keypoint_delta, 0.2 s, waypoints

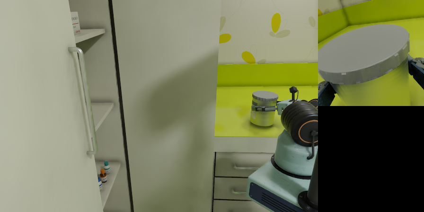R 517 506 1193, -47 27 84, 88 0 48, 114. Camera 1559, -2 38 93, 100 4 0

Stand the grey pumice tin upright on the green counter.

R500501499507500505491500496
